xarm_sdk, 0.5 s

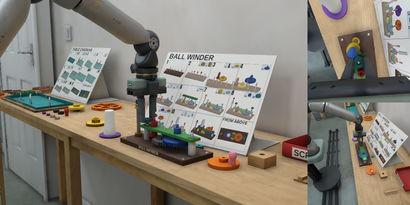R 564 -110 81, 0 0 -100, 100 -9 0, 24. Base. Camera -102 -1028 328, 59 79 -17, 80 -60 -1
arm.set_servo_cartesian([563.5, -109.9, 80.8, -179.8, -0.1, 84.6])
arm.set_gripper_position(187)
base.move(0.0, 0.0, 0.0)

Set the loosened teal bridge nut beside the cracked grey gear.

arm.set_servo_cartesian([563.7, -109.7, 84.5, -179.8, 0.0, 138.9])
arm.set_gripper_position(98)
